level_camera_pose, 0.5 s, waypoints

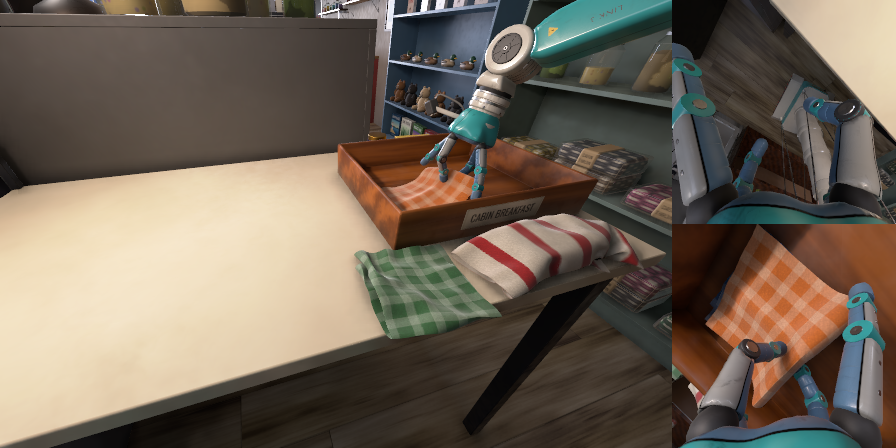R 218 229 478, -31 95 -9, 91 33 26, 2, tips 0 -5 120, 82 0 119, 0 11 120, -81 0 119. L -440 127 -67, 1 100 1, -22 -1 98, 58, tips 0 35 123, 97 0 108, 0 -36 123, -96 0 108. Base. Head -31 35. Camera 287, 0 58 81, 100 0 0
R555557369469595491591533526002t500500500i500500500m500500500r500500500 L390532233501600501478499598058t500500500i500500500m500500500r500500500 B500500500 E500500

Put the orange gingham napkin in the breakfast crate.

R557557370470595491591532526030t500483503i512500491m500511503r485500489 Li499500500r501500500
